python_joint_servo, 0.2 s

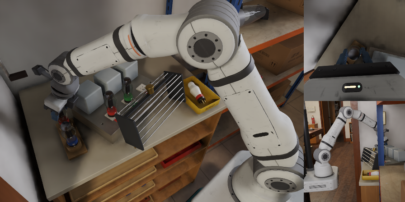R joints -30 33 89 1 35 -1, 640 340 103, 34 21 -92, 51 -86 -1, 42. Torso joints 403. Camera 89 427 649, 51 -47 -72, -66 -75 3
arm.servo_j([-0.526, 0.570, 1.551, 0.020, 0.612, -0.023])
arm.gripper.move(0.042)
torso.move(0.403)

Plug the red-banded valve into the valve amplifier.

arm.servo_j([-0.524, 0.500, 1.568, 0.032, 0.657, -0.059])
arm.gripper.move(0.032)
